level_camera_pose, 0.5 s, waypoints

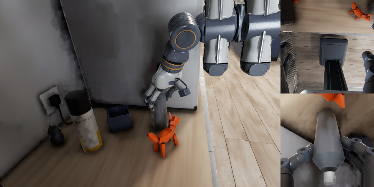R 32 273 461, -23 91 35, -83 0 -55, 43, tips 0 -29 145, 12 31 147, -12 30 147. L 80 31 174, 0 100 0, 29 0 96, 126, tips 0 75 145, 12 -74 147, -12 -74 147. Camera 384, -5 46 89, 99 12 0
R508568365477591535417500445043t500500500i500500500m500500500 L520508294500600500529500596126t500500500i500500500m500500500

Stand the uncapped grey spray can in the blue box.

R506557366474591533421500438028t500524492i500480495m500481495
